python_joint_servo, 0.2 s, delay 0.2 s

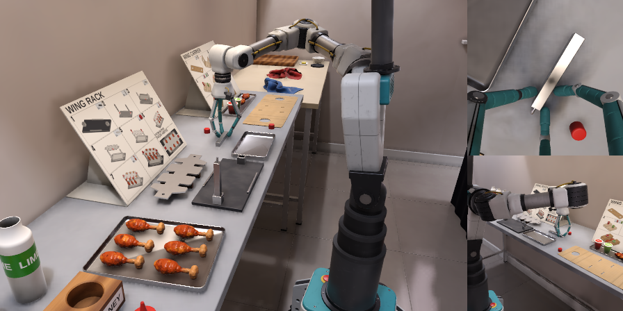R joints 115 43 -106 117 99 -81 61, 559 -144 863, 0 0 -100, 98 20 0, 29, tips 0 -20 199, 18 11 199, -18 10 199. Torso joints 243. Base. Camera -52 1040 1399, 39 -81 -43, -90 -43 0
arm.servo_j([2.005, 0.755, -1.850, 2.050, 1.725, -1.412, 1.057])
arm.gripper.move(0.029)
arm.move_thumb(0.000, -0.020, 0.199)
arm.move_index(0.018, 0.011, 0.199)
arm.move_middle(-0.018, 0.010, 0.199)
torso.move(0.243)
base.move(0.000, 0.000, 0.000)

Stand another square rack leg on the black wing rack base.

arm.servo_j([2.002, 0.755, -1.854, 2.052, 1.719, -1.405, 1.057])
arm.gripper.move(0.021)
arm.move_thumb(0.000, -0.020, 0.200)
arm.move_index(0.013, 0.007, 0.199)
arm.move_middle(-0.012, 0.007, 0.199)
